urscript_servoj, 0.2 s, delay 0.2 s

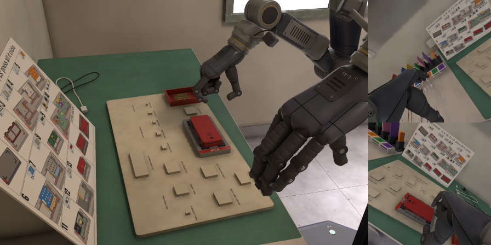R joints 37 0 -37 121 6 -84 4, 424 -170 896, 1 12 -99, 100 0 1, 31, tips 16 15 107, 16 78 108, 6 43 72, -10 41 63, -22 40 57. L joints 26 40 -15 114 18 -115 2, 477 260 1049, 0 0 -100, -100 0 0, 96, tips 15 12 123, 21 -106 124, 4 -106 125, -13 -107 122, -28 -104 102. Torso joints 605. Base. Camera 719 571 1350, -23 -81 -54, -96 27 0
servoj([0.6427, 0.0069, -0.6470, 2.1162, 0.0962, -1.4646, 0.0671]) # right
rq_move(173) # right
set_thumb([0.016, 0.015, 0.107]) # right
set_index([0.016, 0.078, 0.108]) # right
set_middle([0.006, 0.043, 0.072]) # right
set_ring([-0.010, 0.041, 0.063]) # right
set_little([-0.022, 0.040, 0.057]) # right
servoj([0.4455, 0.7002, -0.2567, 1.9979, 0.3122, -2.0112, 0.0410]) # left
rq_move(0) # left
set_thumb([0.015, 0.012, 0.123]) # left
set_index([0.021, -0.106, 0.124]) # left
set_middle([0.004, -0.106, 0.125]) # left
set_ring([-0.013, -0.107, 0.122]) # left
set_little([-0.028, -0.104, 0.102]) # left
set_torso([0.605])
set_base([0.000, 0.000, 0.0000])

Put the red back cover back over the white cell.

servoj([0.6879, -0.0112, -0.5903, 2.2599, 0.1505, -1.6147, -0.0043]) # right
rq_move(172) # right
set_middle([0.006, 0.043, 0.074]) # right
set_ring([-0.010, 0.041, 0.065]) # right
set_little([-0.022, 0.040, 0.058]) # right
servoj([0.4451, 0.7003, -0.2571, 1.9960, 0.3117, -2.0097, 0.0410]) # left
set_base([0.000, 0.000, 0.0002])
